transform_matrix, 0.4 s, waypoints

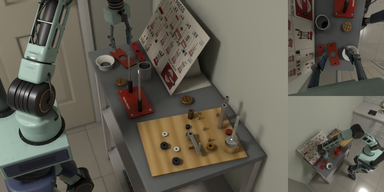R 430 395 121, 3 -8 -100, -95 -32 0, 71. Base. Camera 82 -848 1089, 24 66 -71, 94 -35 -1
matrix: 0.324 -0.946 0.030 0.430 -0.942 -0.325 -0.083 0.395 0.088 -0.001 -0.996 0.121; gripper: 0.071
base: 0.000 0.000 0.000

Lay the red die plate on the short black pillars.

matrix: 0.258 -0.966 0.002 0.443 -0.966 -0.258 -0.005 0.450 0.005 -0.001 -1.000 0.053
